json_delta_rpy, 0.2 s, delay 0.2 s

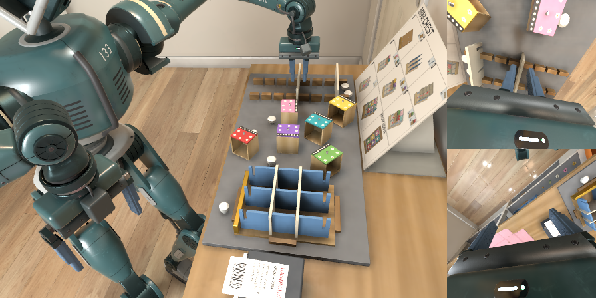R 373 -195 257, 0 0 -100, 0 100 0, 110. L 318 538 113, 1 0 -100, -91 -42 0, 24. Base. Camera 749 -303 706, -50 54 -68, 79 60 -11

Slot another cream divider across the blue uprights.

{"left": {"position": {"x": -0.9, "y": 2.8, "z": -0.8}}}
